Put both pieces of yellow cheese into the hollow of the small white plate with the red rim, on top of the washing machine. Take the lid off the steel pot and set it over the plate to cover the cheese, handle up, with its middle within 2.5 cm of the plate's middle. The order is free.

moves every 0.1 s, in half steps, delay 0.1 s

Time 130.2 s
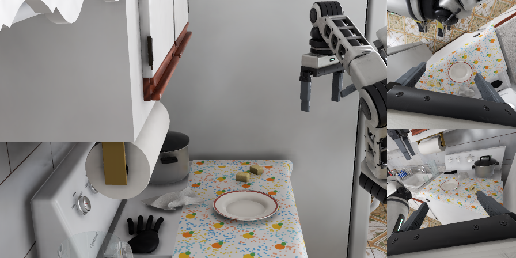C519 R617612638417528453451501587110e698655687 L574595564500600500425500434110e591575503

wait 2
L496500496503496500500
L489502491504490499500
L483504485507482499500
L476506481510476499500
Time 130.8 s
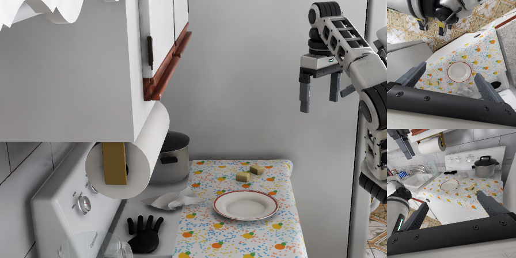C519 R617612638417528453451501587110e698655687 L573595563500600502427501432110e591575502

L469508477514468497500
L464512474517462495500e485534464
L460516469519458493500e480542461
L453522468519454491500e480548459
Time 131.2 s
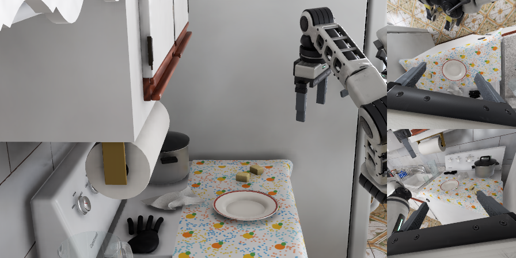C519 R617612638417528453451501587110e698655687 L567597558501599512444511418110e590581496

L450528468520448486500e478554457
L446536469522446482500e474562458
L444544473522444479500e470570463
L444550482520444475500e464574468
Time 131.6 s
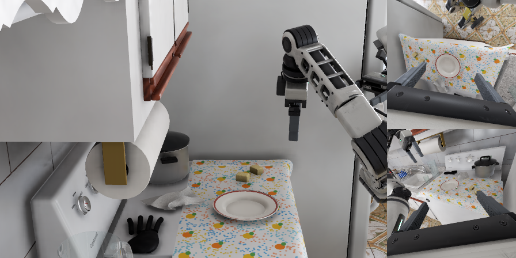C519 R617612638417528453451501587110e698655687 L554604551504595530485530406110e584593487

L445558495519444471500e458576476
L445564506516444468500e452580485
L447568523514446465500e448582495
L452568540512448463500e442578509
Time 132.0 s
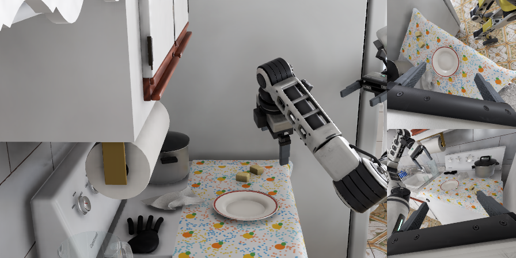C519 R617612638417528453451501587110e698655687 L542617550509589546532541414110e576609481

L461568557508452462500e439574520
L470564573502456462500e433568534
L478558587498458463500e430556548
L485554600497458465500e435544551
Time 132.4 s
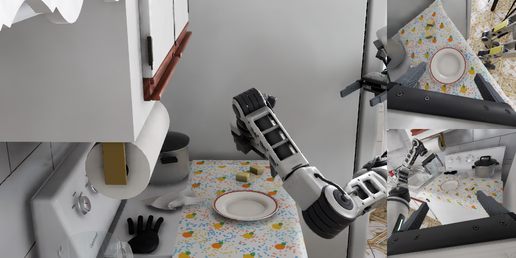C519 R617612638417528453451501587110e698655687 L535631564516583554569530434110e562625485

L495550607494458467500e444532557
L506544610492458469500e448520561
Re500500500 L514540611489458471500e450508564
L523536611489460477500e459498567
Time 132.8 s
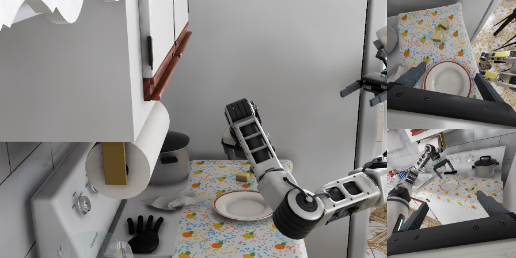C519 R617612638417528453451501587110e698655687 L534641587519581555590507457110e549633498

Re500498500 L530530612488460481500e459484573
L534528605488462484500e466476571
L536524593489462488500e474466566
L538524583489462491500e480460566
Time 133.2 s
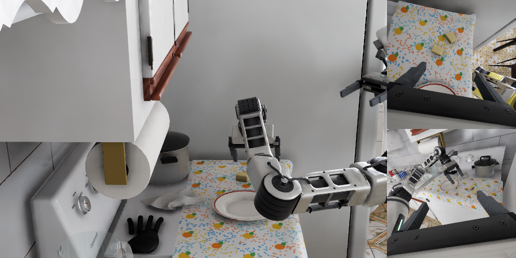C519 R617612638417528453451501587110e698655687 L541648610515584552598493484110e541630513

L537522573490462496500e487452562
L533522563492464500500e493450556
L527520554494466503500e499450554
L522518546497466503500e506446550
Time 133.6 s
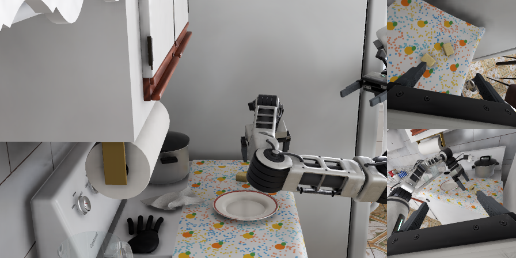C519 R617612638417528453451501587110e698655687 L548653625503588548599490511110e538620527

L516516537498466504500e512442541
L511514529500468506500e515444536
L504512521501470507500e518448533
L497510517501472507500e519450526
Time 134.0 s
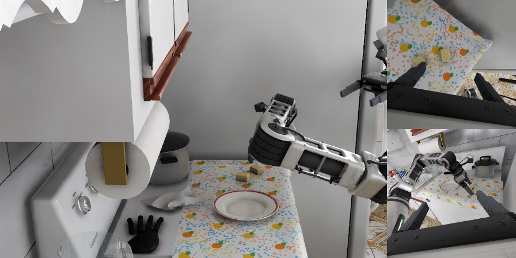C519 R617612638417528453451501587110e698655688 L551656632488588546594494535110e540609536

L495508513504474507500e522454523
L493506510504478507500e521458519
L490504504504480507500e519464515
L489502503503482506500e520468512
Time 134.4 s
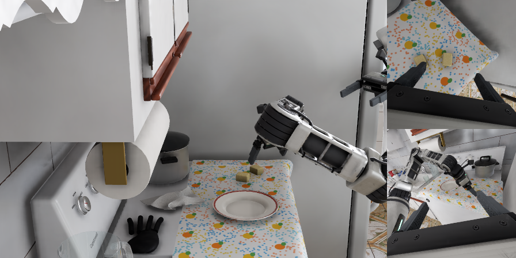C519 R617612638417528453451501587110e698655688 L550658635476586545587498550110e544599541

L490502501504486504500e517474509
L492500500503488503500e514480506
L493500498503492503500
hold
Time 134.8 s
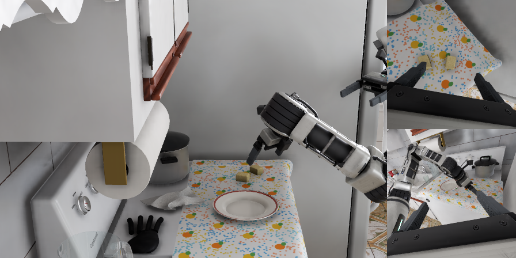C519 R617612638417528453451501587110e698655687 L548658635468584544580500560110e548593543

L497500500501498501500e506492503
hold
hold
hold
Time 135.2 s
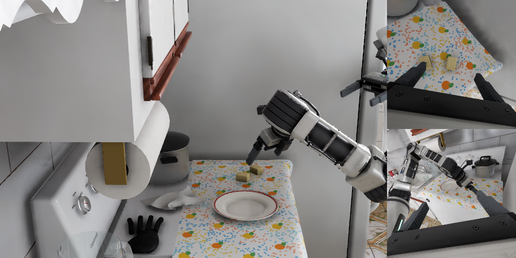C519 R617612638417528453451501587110e698655688 L547658635466583544579500561110e549591544

L499502501499500499460
L494516508499500499460e490516513
L487532518499500501460e480532522
L484540524499500501469e475540526
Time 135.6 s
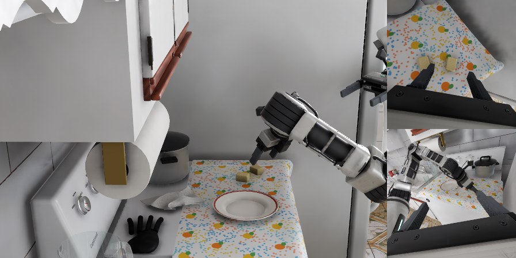C519 R617612638417528453451501587110e698655687 L547660636467584544579500561070e548593545

L484540524e478540526
L487532518
L490524513
L494512506
